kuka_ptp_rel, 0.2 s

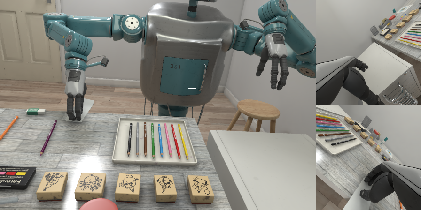R joints 56 89 -39 126 62 -58 45, 523 -384 15, 0 0 -100, 100 0 0, 24, tips 15 27 124, 21 66 125, 4 66 125. L joints 97 45 -43 132 67 -116 67, 510 200 167, 0 0 -100, -100 0 0, 96, tips 15 12 123, 21 -106 124, 4 -106 125. Torso joints 91. Camera 1203 -201 380, -90 9 -42, 5 99 9

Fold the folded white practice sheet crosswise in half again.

R: PTP_REL {A1 -0.29, A2 0.77, A3 -0.20, A4 0.61, A5 -0.12, A6 0.61, A7 0.54}
R: GRIP(24.0)
L: PTP_REL {A1 0.04, A2 0.01, A3 0.04, A4 0.05, A5 0.06, A6 -0.04, A7 0.03}
